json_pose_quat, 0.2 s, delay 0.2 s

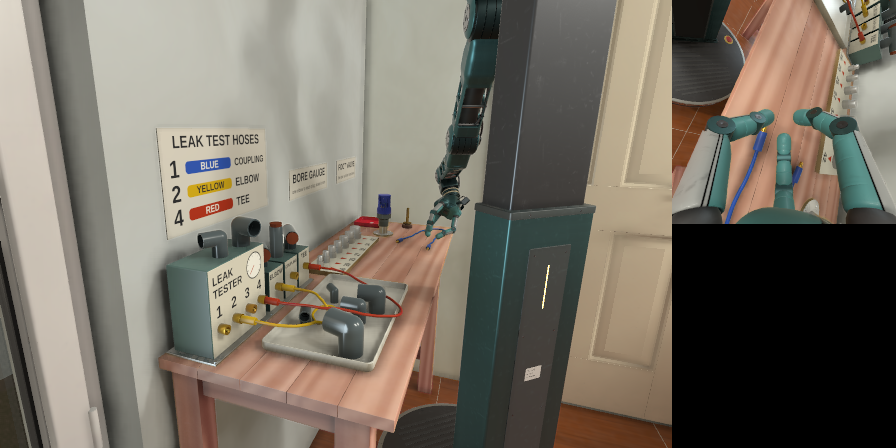R 337 -58 870, -29 70 -65, 68 63 38, 27, tips 0 -22 152, 19 11 152, -19 11 152. Base. Camera -749 694 1211, 91 -34 -24, -34 -94 1
{"arm": {"position": [0.337, -0.058, 0.870], "rotation": [0.275, -0.294, -0.859, -0.316], "gripper": 0.027, "thumb": [0.000, -0.022, 0.152], "index": [0.019, 0.011, 0.152], "middle": [-0.019, 0.011, 0.152]}, "base": [0.000, 0.000, 0.000]}

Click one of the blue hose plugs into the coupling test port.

{"arm": {"position": [0.336, -0.060, 0.870], "rotation": [0.275, -0.294, -0.859, -0.317], "gripper": 0.028, "thumb": [0.000, -0.023, 0.152]}, "base": [0.052, -0.004, -0.151]}
